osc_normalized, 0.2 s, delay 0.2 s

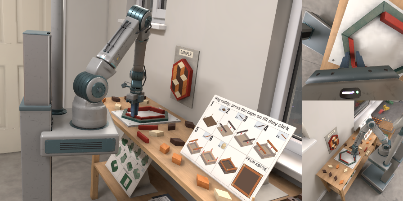R 331 321 44, 0 1 -100, 73 68 1, 20. Base. Camera -51 -1260 585, 28 92 -27, 96 -26 9

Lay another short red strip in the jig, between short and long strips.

[0.023, -0.054, 0.036, 0.012, 0.005, -0.175, 0.42, 0.000, 0.000, 0.000]
